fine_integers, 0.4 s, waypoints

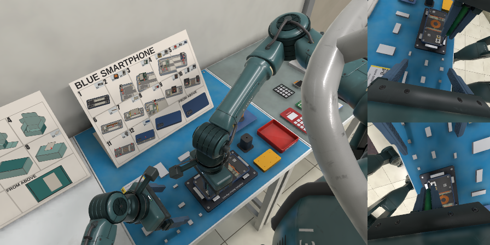R 345 -84 883, 1 0 -100, 95 -31 1, 12. L 401 8 866, -16 -62 -76, -97 25 0, 100. Base. Camera 151 191 1525, 46 -48 -75, -77 -64 -7
34471,-8354,88308,25332,18483,35,1223,40145,773,86648,15517,-19978,5662,10000,0,0,0

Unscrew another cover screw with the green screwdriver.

34439,-8463,88103,25016,18938,67,0,40151,758,86622,15518,-19973,5656,10000,8,0,1
